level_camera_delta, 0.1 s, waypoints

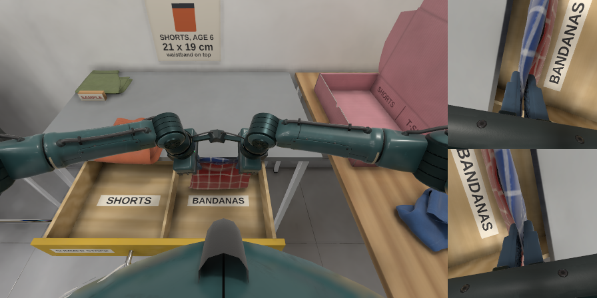R 47 505 396, -18 93 31, 0 -32 95, 5. L -78 504 393, 19 93 31, 0 31 -95, 7. Base. Head 0 48. Camera 1315, 0 74 67, 100 0 0

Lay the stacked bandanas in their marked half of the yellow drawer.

R500500492506500500501 L500502492507500500499 B501500500
